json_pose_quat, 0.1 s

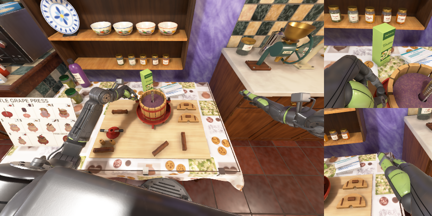R 460 -241 285, 7 67 -74, 99 -10 1, 28, tips 55 104 74, 26 141 100, 5 154 102, -18 145 97, -40 123 85. L 527 276 184, 27 -57 -78, -90 -44 1, 4, tips 15 -33 124, 16 -58 125, 7 -45 63, -10 -43 56, -22 -42 51. Base. Camera 96 16 675, 61 14 -78, 22 -98 0
{"right": {"position": [0.460, -0.241, 0.285], "rotation": [0.239, -0.692, -0.626, -0.269], "gripper": 0.028, "thumb": [0.055, 0.104, 0.074], "index": [0.026, 0.141, 0.100], "middle": [0.005, 0.154, 0.102], "ring": [-0.018, 0.145, 0.097], "little": [-0.040, 0.123, 0.085]}, "left": {"position": [0.527, 0.276, 0.184], "rotation": [0.181, 0.800, -0.499, 0.281], "gripper": 0.004, "thumb": [0.015, -0.033, 0.124], "index": [0.016, -0.058, 0.125], "middle": [0.007, -0.045, 0.063], "ring": [-0.010, -0.043, 0.056], "little": [-0.022, -0.042, 0.051]}, "base": [0.000, 0.000, 0.000]}

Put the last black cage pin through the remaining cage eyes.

{"right": {"index": [0.026, 0.144, 0.096], "ring": [-0.018, 0.144, 0.098]}, "left": {"position": [0.527, 0.276, 0.178], "gripper": 0.000, "thumb": [0.016, -0.045, 0.119], "index": [0.018, -0.047, 0.121], "middle": [0.007, -0.044, 0.063], "little": [-0.021, -0.041, 0.051]}}
